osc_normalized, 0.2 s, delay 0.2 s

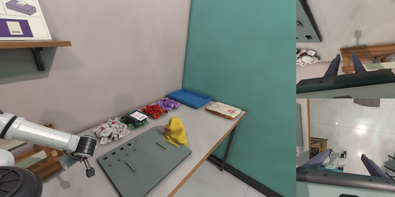R 416 -145 416, 0 0 -100, 0 -100 0, 128. L 176 653 93, -12 69 -71, -98 -20 -3, 44. Base. Head 49 24. Camera 131 69 615, 60 69 -41, 75 -66 0

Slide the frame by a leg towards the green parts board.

[0.000, 0.000, 0.000, 0.000, 0.000, 0.000, -1.00, -0.015, 0.115, -0.061, 0.023, 0.008, -0.018, 0.32, 0.000, 0.000, 0.000, 0.000, 0.000]
